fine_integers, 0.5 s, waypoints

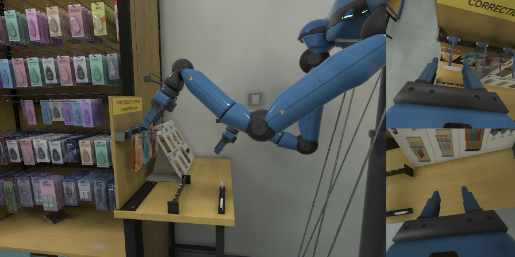R 495 -332 128, 57 -1 -82, 0 -100 1, 52. L 727 53 320, 57 0 -82, 0 -100 0, 60. Base. Camera 456 785 410, 15 -98 -14, -99 -15 -2
49478,-33176,12824,29908,-20,9419,5208,72695,5337,32048,-29962,17,-9429,5953,0,0,0

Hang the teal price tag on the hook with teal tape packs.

49462,-33177,12835,29904,-18,9421,5208,67476,4550,32957,-29964,20,-9436,5953,-9,-9,-2
